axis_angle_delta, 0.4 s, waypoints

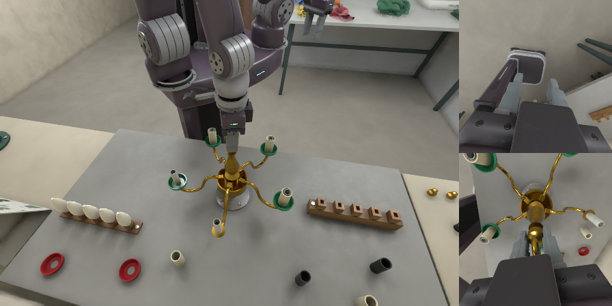R 310 -171 274, -2 -1 -100, 86 -50 -2, 26. L 72 412 330, 0 0 -100, 100 -5 0, 42. Base. Camera 612 -390 670, -53 37 -76, 60 80 -3

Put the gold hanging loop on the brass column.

right position: 0.0 0.0 -0.6; rotation: 0.12 -0.02 -0.99 0.5; gripper: 0.0
left position: 0.0 0.0 0.0
base: 0.0 0.0 0.1
